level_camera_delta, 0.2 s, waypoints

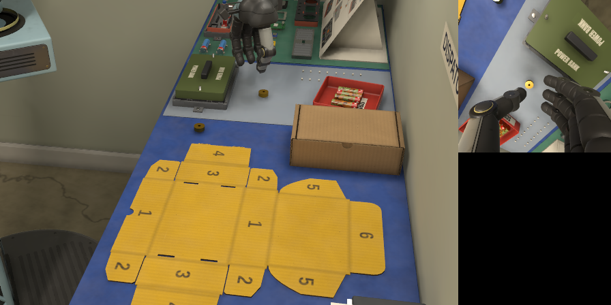R 66 687 1413, 0 100 0, -42 0 91, 31, tips 0 -28 175, 30 26 178, 0 26 178, -30 25 178. Base. Camera 1610, 0 57 82, 100 0 0

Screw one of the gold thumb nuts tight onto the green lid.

R513510495500474500501t500499501i500501501m500500500r500501501 B500500500
